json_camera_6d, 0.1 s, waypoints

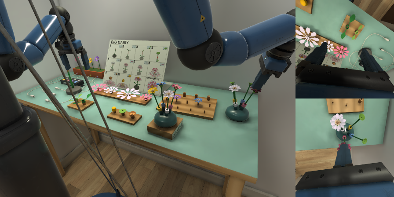R 396 -48 625, -5 72 70, 32 -65 69, 0. L -338 -151 829, 9 82 57, -98 -4 21, 94. Base. Camera 455, -7 -87 -48
{"right": {"position": [0.396, -0.048, 0.625], "rotation": [-0.944, -0.264, 0.197, 0.325, -0.647, 0.690], "gripper": 0.000}, "left": {"position": [-0.338, -0.151, 0.829], "rotation": [-0.194, 0.574, -0.795, -0.977, -0.036, 0.212], "gripper": 0.094}, "base": [0.000, 0.000, 0.000]}

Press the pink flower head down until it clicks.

{"right": {"position": [0.394, -0.032, 0.638], "rotation": [-0.943, -0.266, 0.202, 0.329, -0.640, 0.694], "gripper": 0.000}, "left": {"position": [-0.335, -0.152, 0.831], "rotation": [-0.201, 0.572, -0.796, -0.975, -0.038, 0.219], "gripper": 0.094}, "base": [0.000, 0.000, 0.000]}
